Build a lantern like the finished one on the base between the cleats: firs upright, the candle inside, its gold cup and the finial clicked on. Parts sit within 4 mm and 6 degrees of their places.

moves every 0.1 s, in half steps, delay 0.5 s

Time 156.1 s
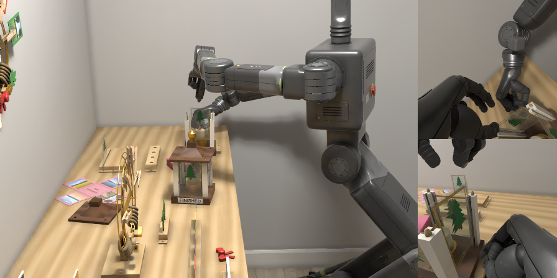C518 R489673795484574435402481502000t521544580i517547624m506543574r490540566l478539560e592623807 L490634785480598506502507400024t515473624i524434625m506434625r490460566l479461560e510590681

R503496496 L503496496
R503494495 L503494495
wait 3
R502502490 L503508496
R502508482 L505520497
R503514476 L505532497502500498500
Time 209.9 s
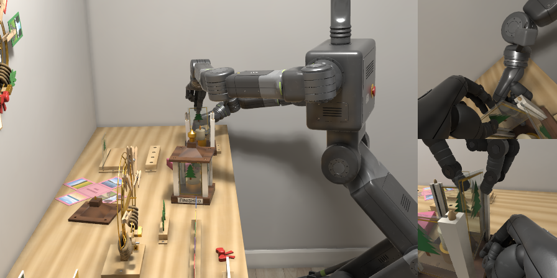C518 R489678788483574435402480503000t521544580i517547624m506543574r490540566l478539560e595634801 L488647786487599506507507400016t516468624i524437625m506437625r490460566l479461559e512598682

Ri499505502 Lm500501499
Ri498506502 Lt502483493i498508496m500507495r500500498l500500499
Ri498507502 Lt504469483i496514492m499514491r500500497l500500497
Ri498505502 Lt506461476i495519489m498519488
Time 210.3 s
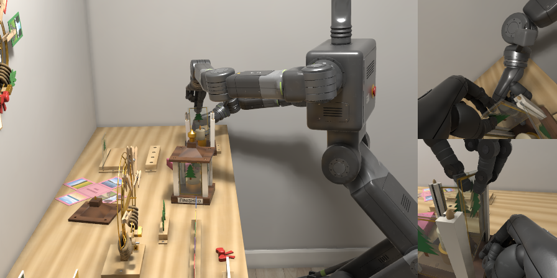C518 R489678788482573434402479503000t521543580i518544623m506543574r490540566l478539560e594635800 L488647785487599506507507400003t515462625i524444626m506444625r490460566l479461559e512598683

Lt506463477i496519490m497518489r499500497l501500497
L500492500t506464478r499500497
R507524495i498507502 L500488500l501499498
Ri498508503 L500486500m497519489r500500497l500500498
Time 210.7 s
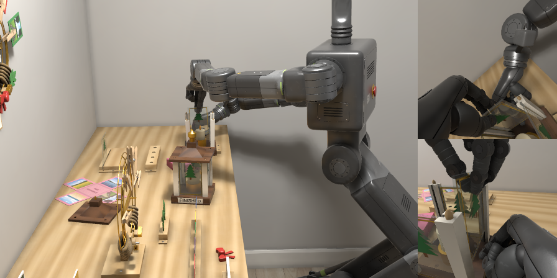C518 R489678788482573434402479503000t521543581i518544623m506543574r490540566l478539560e593635800 L488647785487599506507507400000t515460625i524446626m506446625r490459566l479461559e512598683

Ri498509503 L500482500
L500478500r500499497l500500498
Ri498509503 L500474500
Ri498510503 L500472500
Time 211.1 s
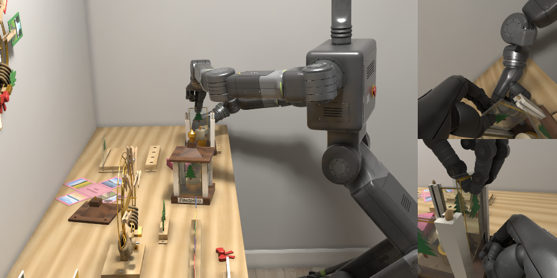C518 R488678788482573434402479503000t521544580i518544623m506543574r490540566l478539560e593635800 L488647785487599505507506400000t515458623i523446625m507446624r490460562l479461555e512598683

L500470498t505463478r500499498l500499499
Ri497511503
Ri497511503 L502482498
Ri497511503 Lr500499499l500499499
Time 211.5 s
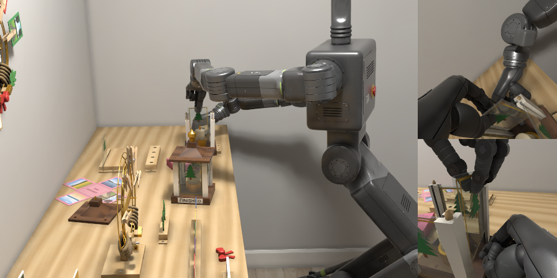C518 R488678788482573434402479503000t521544580i518545623m506543574r490540566l478539560e593635800 L488647785487599505507506400000t515458624i523447625m507446625r490459559l479461553e512598683

Ri497511503
Lt503471485i498515493m498514492
Lt501490496i499505498m499505498
Lt500501500i499499500m500499500r500501500l500501501
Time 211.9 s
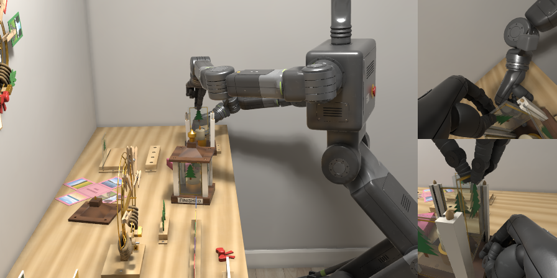C518 R489678788482573434402479503000t521544580i518546624m506543574r490540566l478539560e594635800 L489643786487599506507507400000t516458624i522447625m507446625r490458557l478460552e512597682

Lt499501500i499499500
Lt499501500i499498500m500498500
Lt499501500i499498500m500498500
Lt499505500i500494500m500494500r500500502l501500501
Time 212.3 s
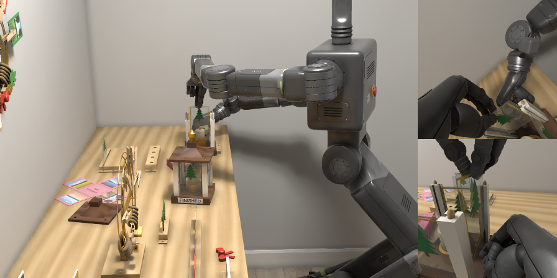C518 R489678788482573434402479503000t521544580i517547624m506543574r490540566l478539560e593635800 L489642786487599506507507400000t517459624i525447625m507446625r490458556l478459551e512596683

Lt499508500i500492500m500493500r500501504l501500503
Li501495500l501501503
Lr500501506l500501506
Ri497511503 Ll500501504
